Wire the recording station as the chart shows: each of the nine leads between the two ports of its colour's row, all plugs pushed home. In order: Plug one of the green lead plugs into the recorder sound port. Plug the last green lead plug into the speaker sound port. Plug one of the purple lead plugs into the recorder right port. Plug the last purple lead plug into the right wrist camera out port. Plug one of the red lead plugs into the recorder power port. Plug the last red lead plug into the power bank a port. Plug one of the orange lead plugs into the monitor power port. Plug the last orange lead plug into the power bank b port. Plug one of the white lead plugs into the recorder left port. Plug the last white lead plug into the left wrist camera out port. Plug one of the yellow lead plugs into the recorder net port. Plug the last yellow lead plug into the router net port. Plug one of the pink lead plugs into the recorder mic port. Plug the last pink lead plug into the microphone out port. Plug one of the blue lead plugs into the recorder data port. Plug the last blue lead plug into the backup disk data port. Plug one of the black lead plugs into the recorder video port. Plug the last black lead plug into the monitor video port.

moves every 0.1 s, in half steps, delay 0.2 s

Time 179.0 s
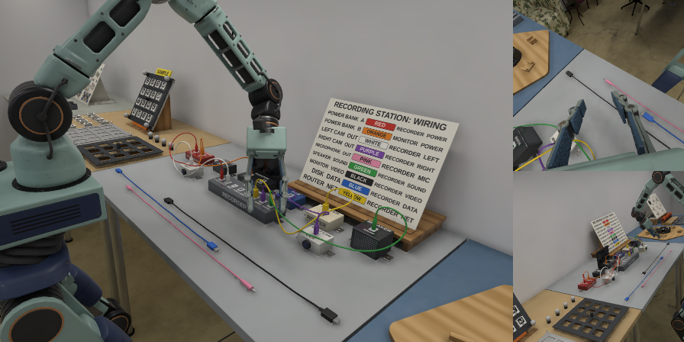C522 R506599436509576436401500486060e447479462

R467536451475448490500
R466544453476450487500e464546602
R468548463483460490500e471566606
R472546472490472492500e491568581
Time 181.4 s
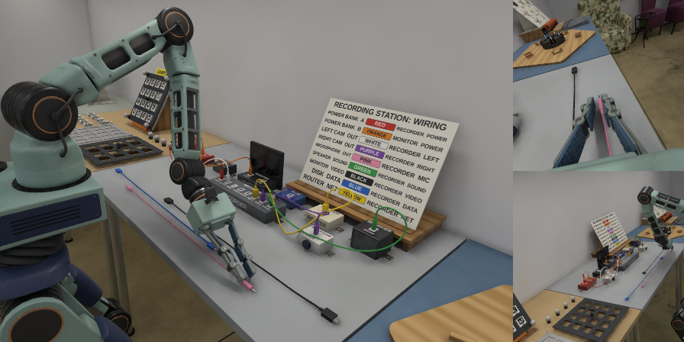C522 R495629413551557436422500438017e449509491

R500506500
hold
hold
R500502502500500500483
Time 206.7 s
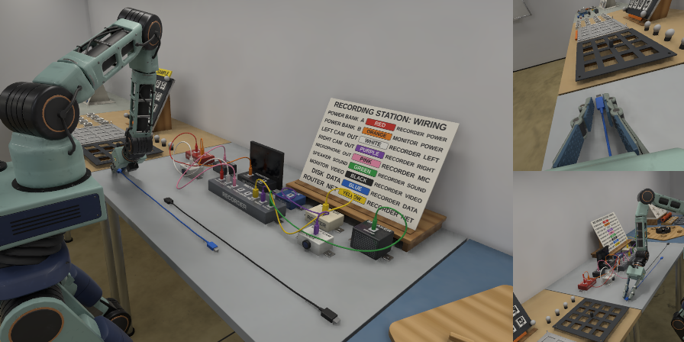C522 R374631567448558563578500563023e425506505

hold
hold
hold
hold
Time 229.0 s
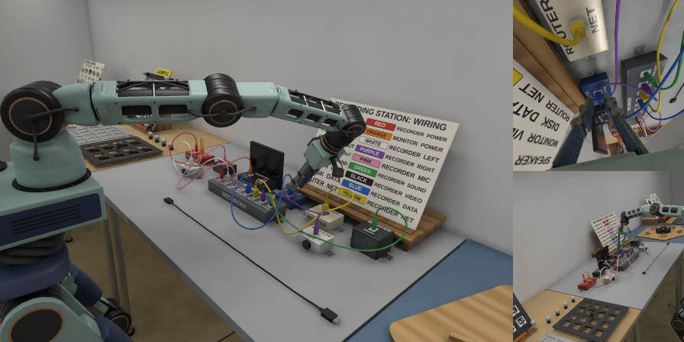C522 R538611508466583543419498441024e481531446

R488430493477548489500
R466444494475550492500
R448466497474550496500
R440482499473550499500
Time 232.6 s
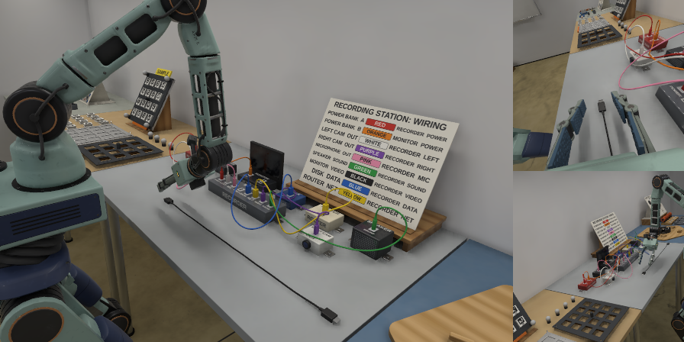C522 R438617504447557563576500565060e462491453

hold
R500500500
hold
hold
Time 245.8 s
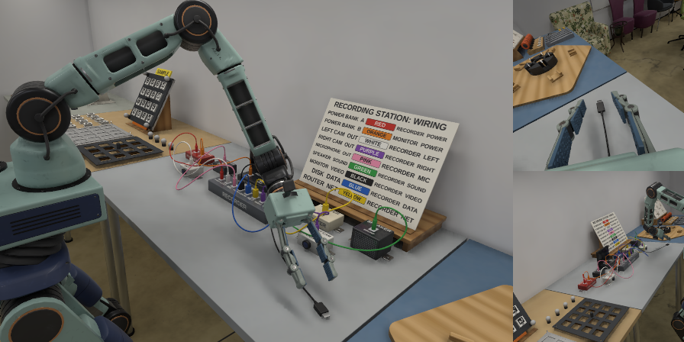C522 R532619400530557424407500463058e467504463

R507534488502498500500
R508536490
R506536490
R503528495
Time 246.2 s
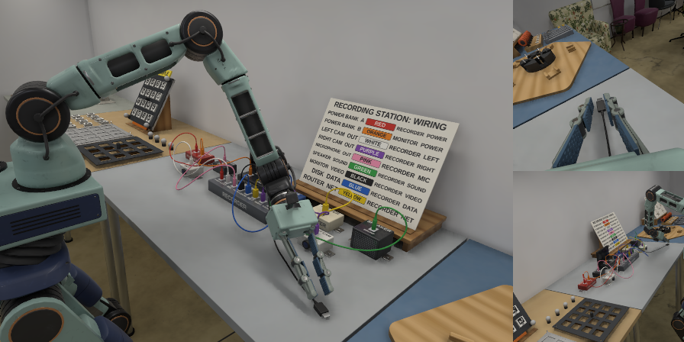C522 R534626398531557424407501463026e470510462

R501516498
R500510498
R500506498
hold
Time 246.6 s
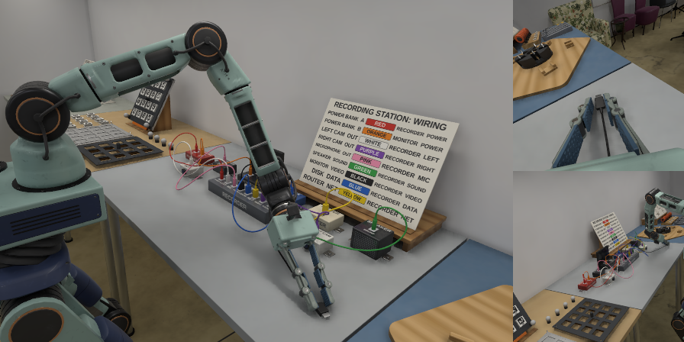C522 R534631397531558424407501462026e472514463

hold
R500502500500500502490
R500502500500500502490
R500502500500500500474
hold
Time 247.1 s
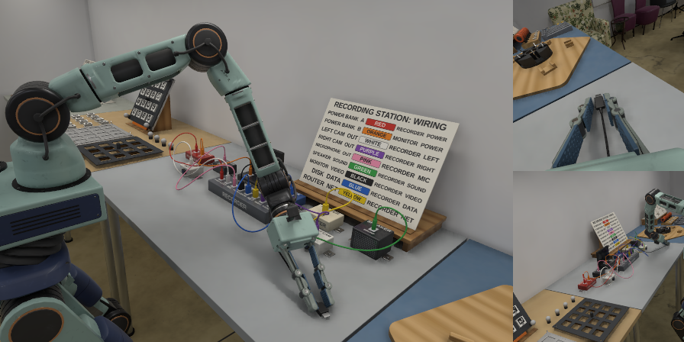C522 R534631397531558424407500462023e472514462

hold
hold
hold
hold
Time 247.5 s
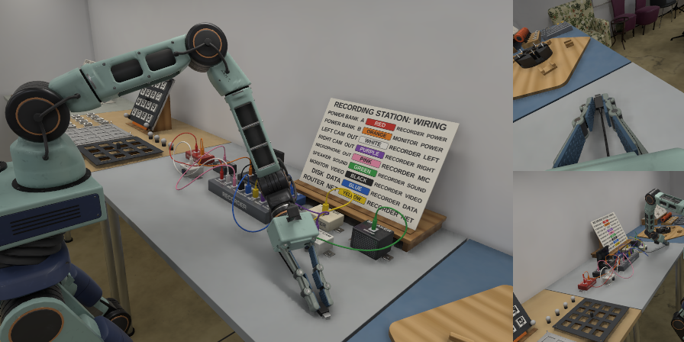C522 R534631397531558424407500462019e472514462

R500480502
R500456506
R497432519507498502500
R495420536514498507500
R492416560519498510500
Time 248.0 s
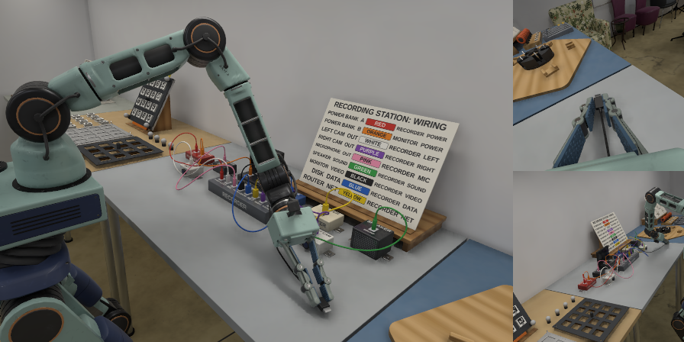C522 R534625398531558425408500462019e468506461

R488422577523498511500
R487430596526496512500
R486442602528496514500
R488454608531494515500
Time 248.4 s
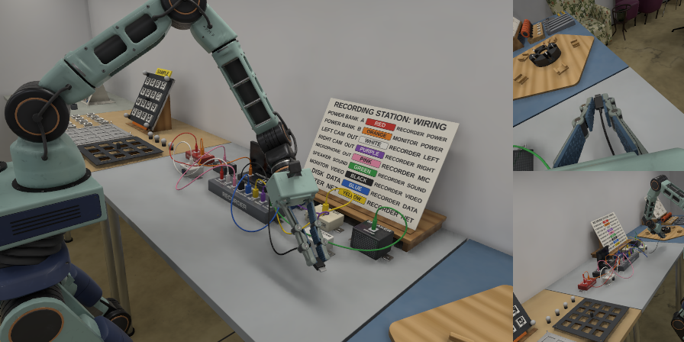C522 R532607413529571436409501459019e457485453

R487460613533494516500
R485464613533494516500
R486468617533494518500
R486476617533494518500
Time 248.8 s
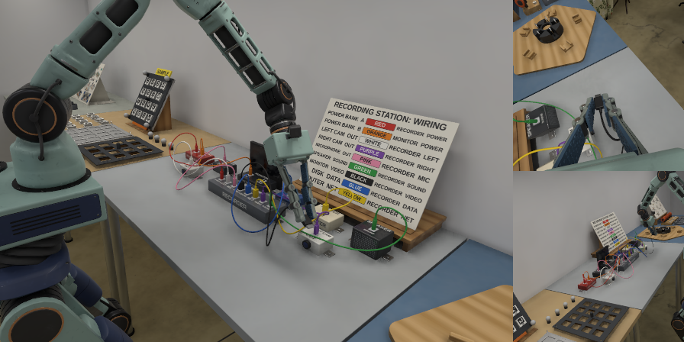C522 R528596437523586455411500455019e450477446

R486480617535492518500
R484480617536492520500
R484482617536494520500
R486486619536494520500
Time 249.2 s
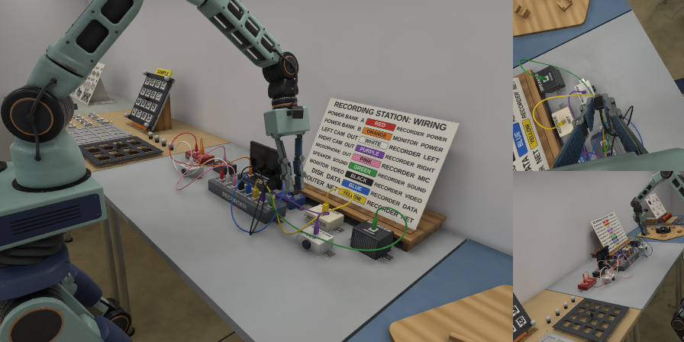C522 R525590462513597478413500450019e451476442

R485486619534492520500
R484486617534492520500
R485488619534494520500
R485490619532494521500
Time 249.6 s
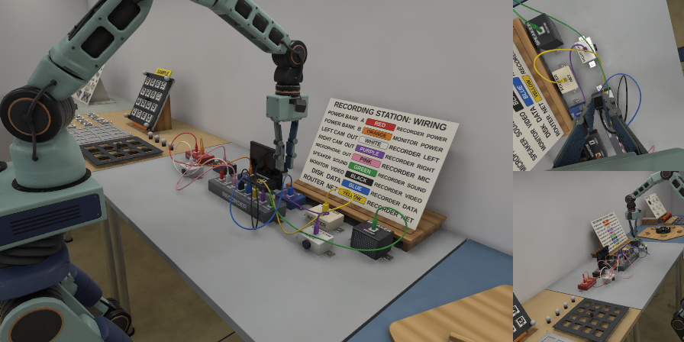C522 R521587488498600503416500445019e457481442

R485494621530494521500
R485498621530494519500
R484504617529494517500
R485520613527496518500
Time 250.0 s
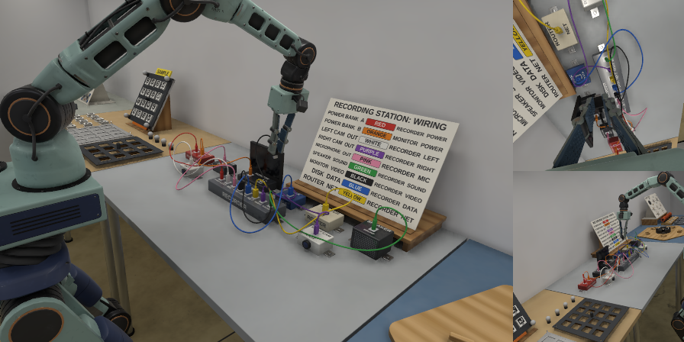C522 R517585514481595524419499441019e465493446

R487542604525496516500
R493578564520496514500
R497602521517498512500
R500602502512500507500
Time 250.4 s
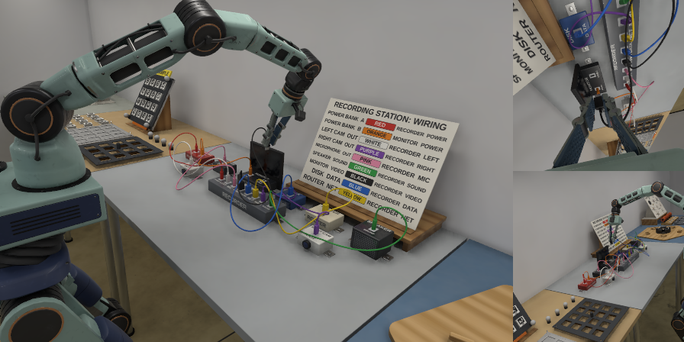C522 R513591537468586539422499437019e473510454

R501582498
R500558498
R500542498
R500524498
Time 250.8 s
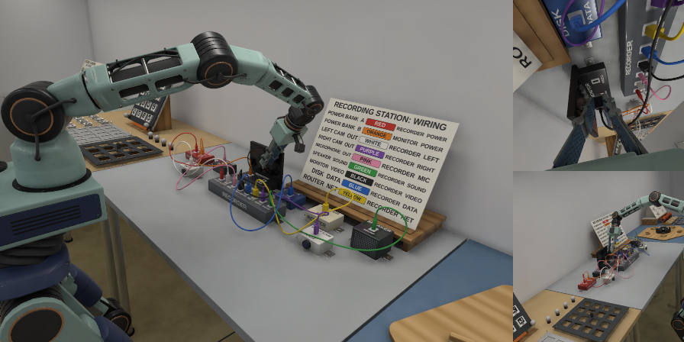C522 R513611538463582545422500437019e478522453

R500514500
hold
hold
hold
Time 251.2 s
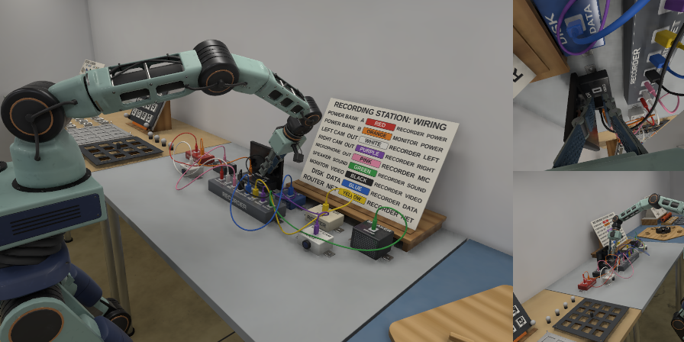C522 R513616538464582545422500437019e478524453

hold
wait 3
R500508500500498500500
R499514502
R499514502
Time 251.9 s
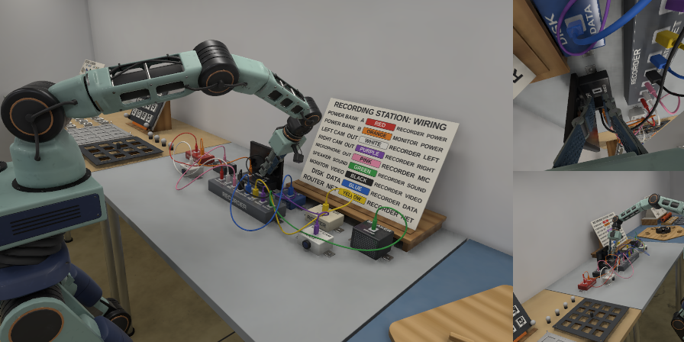C522 R513616538464582544423500437019e478525454

R500510500500500500500
R500508500
R500510500
R500512500
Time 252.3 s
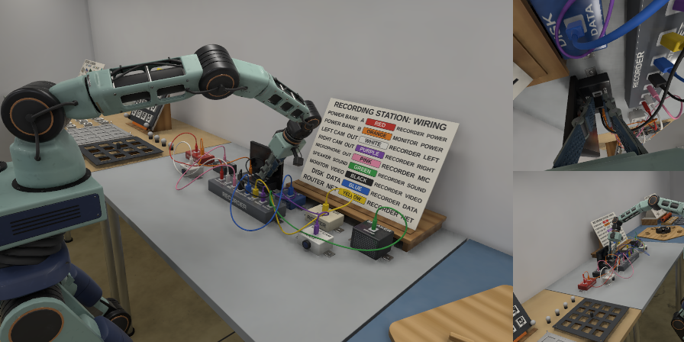C522 R513619539463582544423500436019e478527454

R501514498
hold
hold
hold
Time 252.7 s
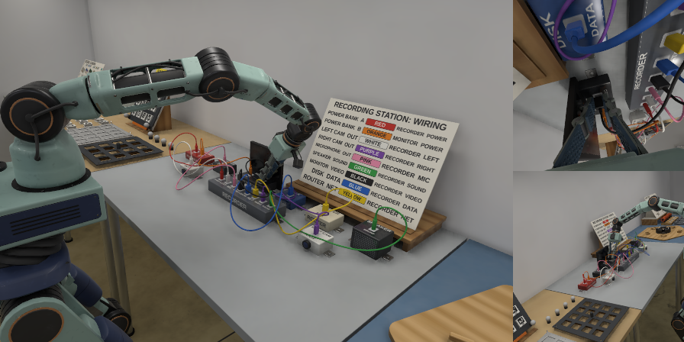C522 R513620539463581545423500436019e479528454

R500514500
R500518500
R500520500
R500522498
hold
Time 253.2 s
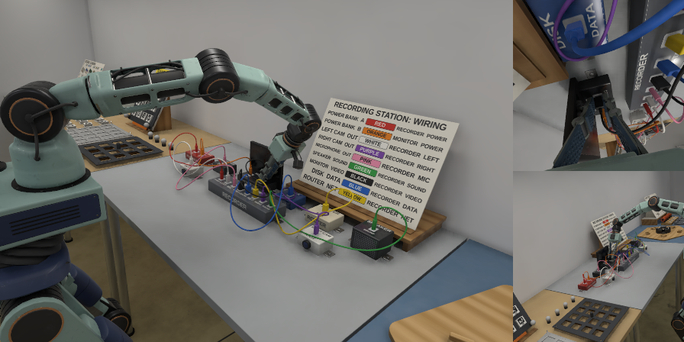C522 R513621539463581545423500436019e479529454

hold
R500506500
R500498500
R500496498
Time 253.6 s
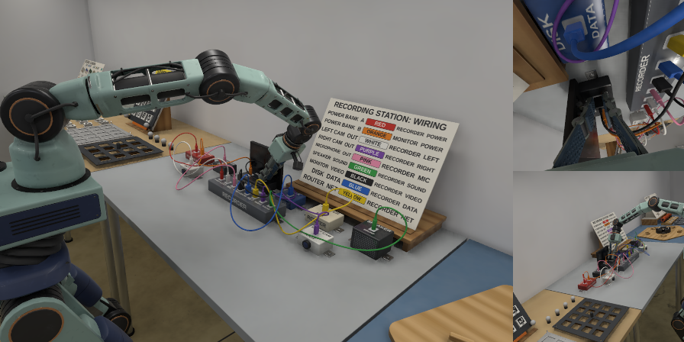C522 R513621539463581545423500436019e479529454

hold
hold
R501496498500500502514
R501496498500500502505
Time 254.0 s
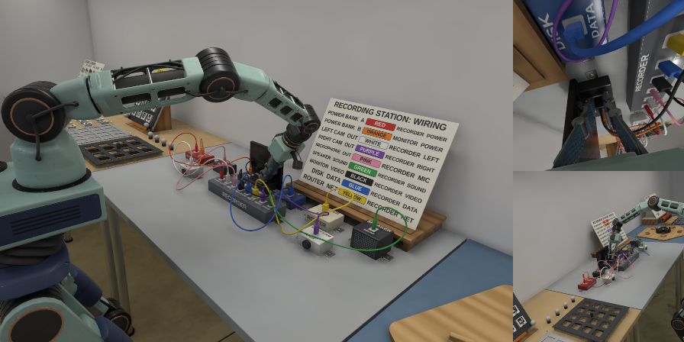C522 R513621539464582544423500437019e479528454

hold
hold
R503492497
R510476489
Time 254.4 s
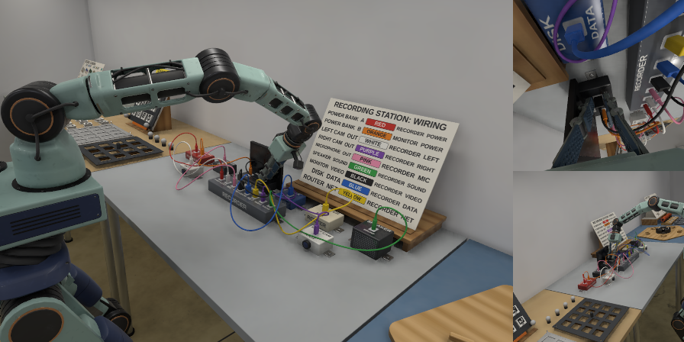C522 R513621539463581545423499437024e479528454

R516452482498500499500
R518432475497500497500
R517412477495500495536
R512396481490498494500
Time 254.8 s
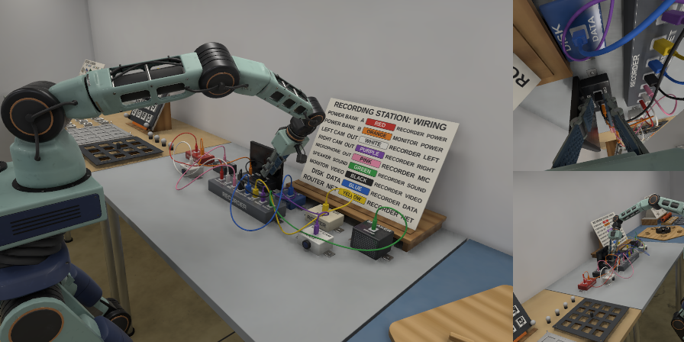C522 R516611535464583544423500437024e478522452

R490398478487498491500
R460412465487500491500
R434430451487500489500e445382454
R419448442485500489500e434384452
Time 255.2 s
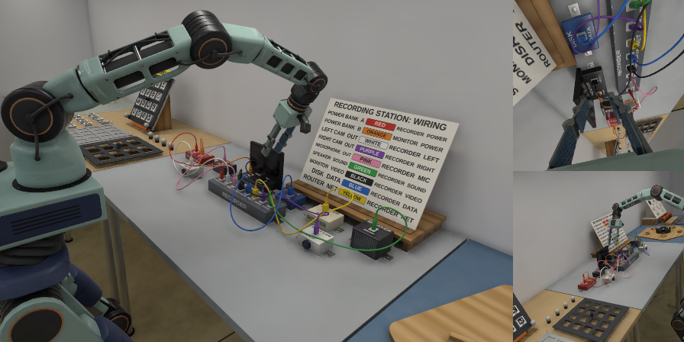C522 R514590529470588537423500436059e471503449

R410464438483498490500
R408476436483498490500
R408482436485500489500
R407484435485500489500
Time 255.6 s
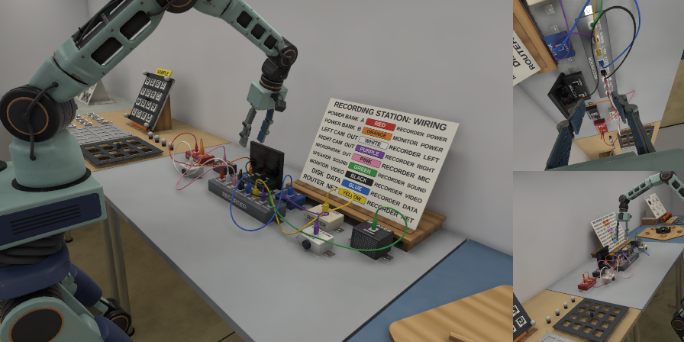C522 R495581515479594527423501436060e455479439

R409484434485498491500
R409486434485498491500
R416486435486498493500
R430488441489498497500
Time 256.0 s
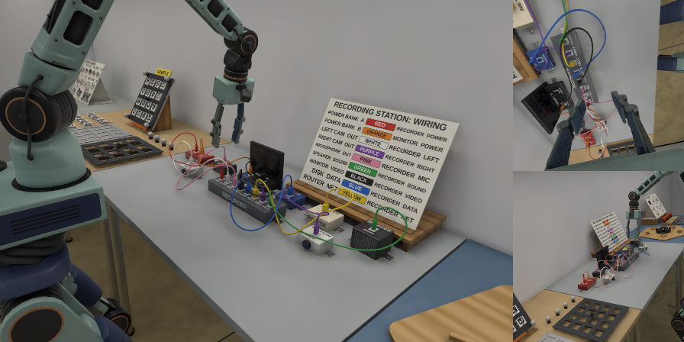C522 R475578500488598517423501437060e432463435

R449492453493500498500
R464496464
R477498473
R489498482
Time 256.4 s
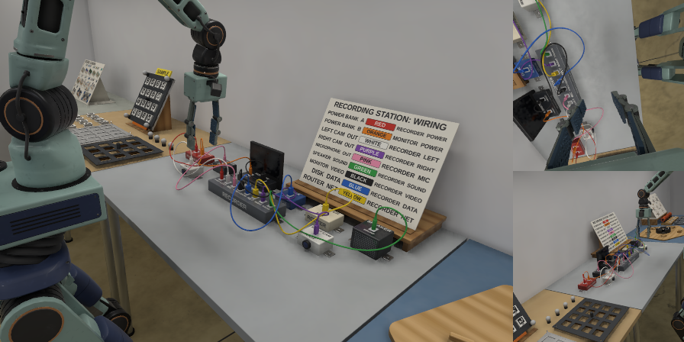C522 R463576488492599512423501437060e414456433

R496500491
hold
R500500500
hold
